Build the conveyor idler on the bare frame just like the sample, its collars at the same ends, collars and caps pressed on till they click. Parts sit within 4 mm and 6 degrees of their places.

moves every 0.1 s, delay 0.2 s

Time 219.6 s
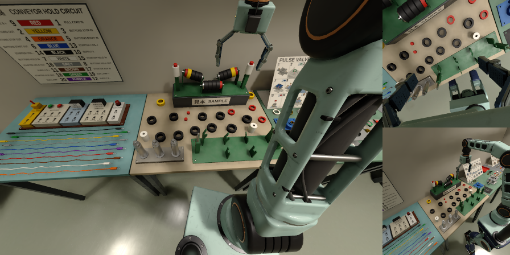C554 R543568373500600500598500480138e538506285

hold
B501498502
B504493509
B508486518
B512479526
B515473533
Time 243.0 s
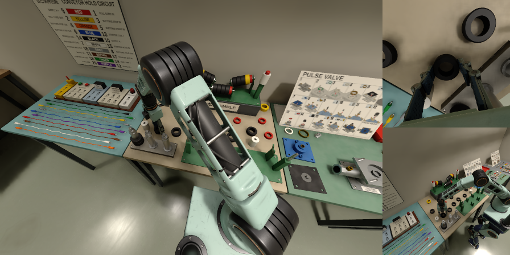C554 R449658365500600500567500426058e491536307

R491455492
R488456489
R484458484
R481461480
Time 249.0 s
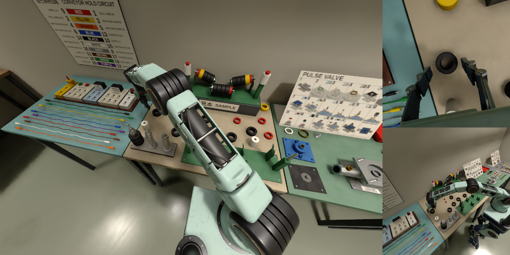C554 R439651398505597523598500479074e485554316

hold
R501510501
R502520503
R502522504
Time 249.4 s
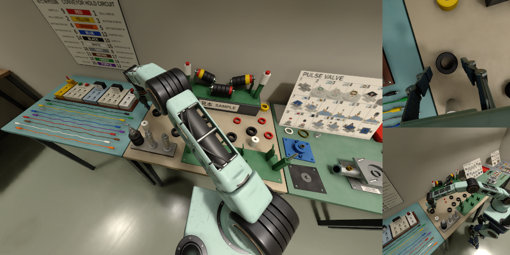C554 R438651398505597524598500479074e485553316

R501516504
R501508502
hold
hold
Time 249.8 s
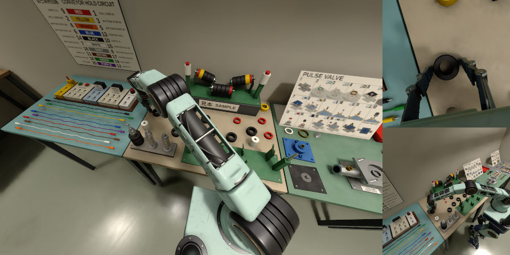C554 R439659400506597523598499479074e485558318

hold
R499500500500500500460
R500500500500500500460
R500500500500500500460
R500500500500500500460
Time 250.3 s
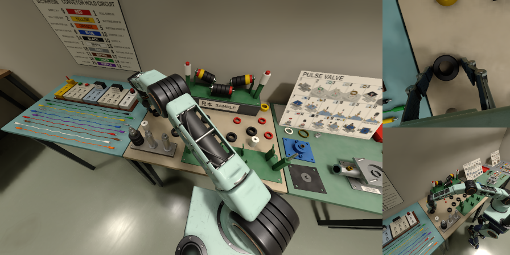C554 R439659400505597524598500479074e485559318

R500500500500500500460
R500500500500500500490
R500500500500500500490
R500500500500500500490
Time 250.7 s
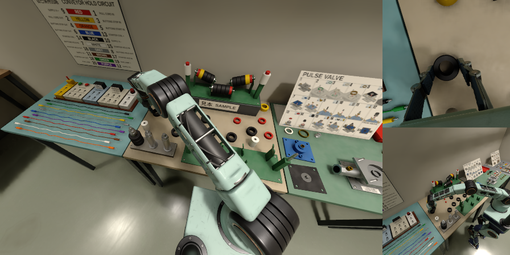C554 R439659400505597524598500479058e485559318

R499494498
R499482494
R498470486500503500500
R496463475500507500500
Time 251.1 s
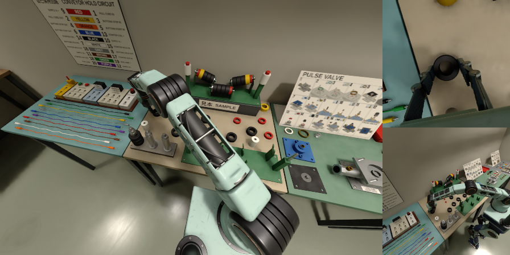C554 R439659399505597524598500479058e485558318

R494461468500509500500
R493462464499510500500
R494464462499510499500
R494465461499510499500
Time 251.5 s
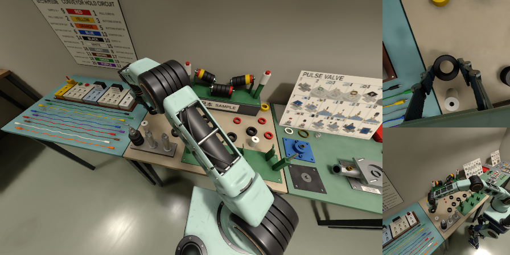C554 R438644390507597524596501471058e485544309

R492466459500510500500
R492468459500511500500
R492471457499510499500
R491474456499510499500
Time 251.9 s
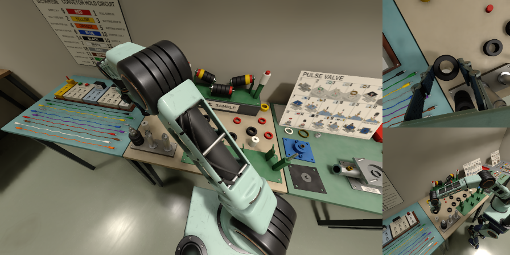C554 R435628373510597522590501457058e485532297

R492481460499509500500
R493488467500506500500
R496495479500503499500
hold
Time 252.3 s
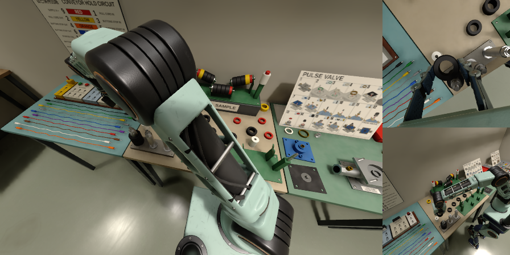C554 R431617354513597520583500444058e486524285

hold
hold
hold
hold
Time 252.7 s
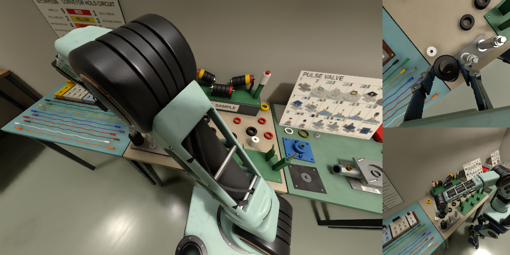C554 R430616348515597520581500441058e486522282

R494501492
R488503484
R486509481
R488514484
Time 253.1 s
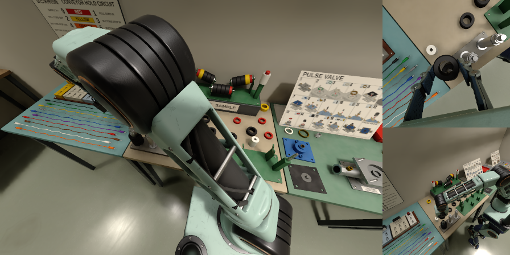C554 R428616346514597519581500442058e486523282

R493517491
R497517496
R499515499
R500514499
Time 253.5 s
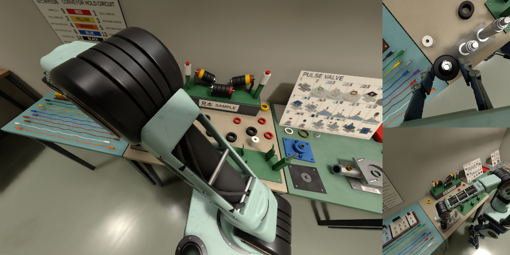C554 R425622341515597520581500442058e483524280

R500515500
R500515500500500501500
R500515500
R500513500
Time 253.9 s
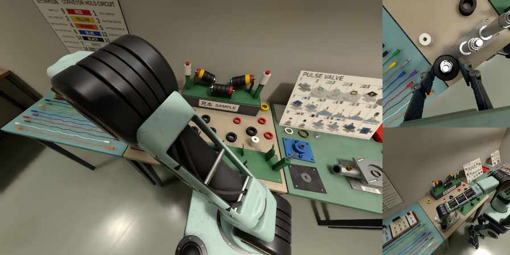C554 R424629340515597520581500442058e481526280

R500508500
hold
hold
R500500500500500500516
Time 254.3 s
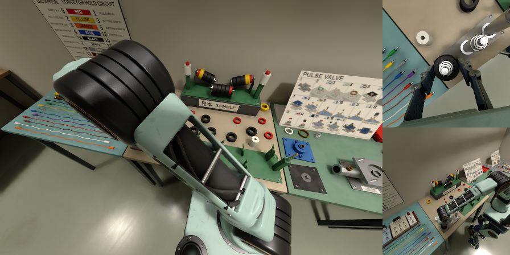C554 R424634340514597520581500441058e480527281

hold
hold
hold
R500498500
R500492501
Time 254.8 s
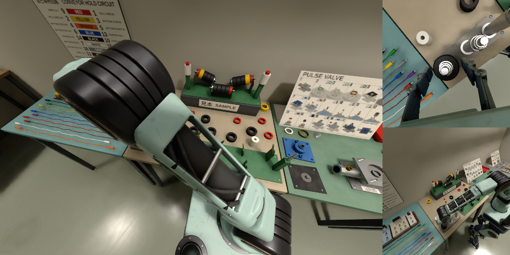C554 R424634340514597520581500441074e480527281

R501484505
R508478516499501500500
R517476526
R528477532499502501500
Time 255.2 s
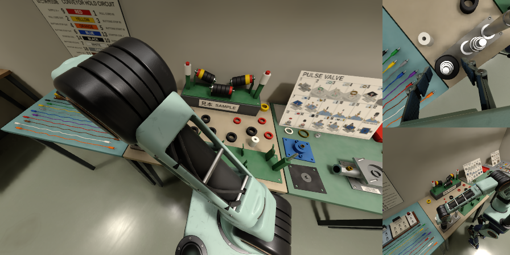C554 R425630341514597520581500442074e481526281

R537479531498502502500
R544483528498502501500
R547487525498502501500
R549491521498502501500
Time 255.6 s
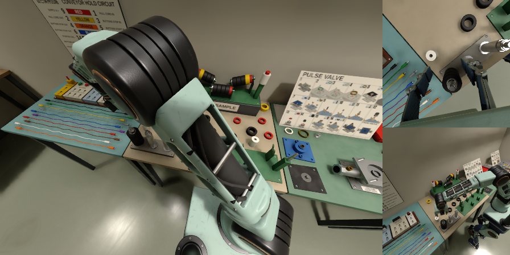C554 R436620354513598517580500440074e488523286

R552493520498502501500
R553496518498502501500
R552498515498502501500
R552500514499502501500
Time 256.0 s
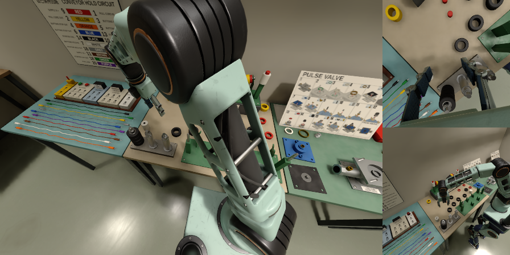C554 R457615364511598514578500437074e500517289

R554501513499502501500
R552503512498502501500
R554505511498502501500
R554506511498502501500
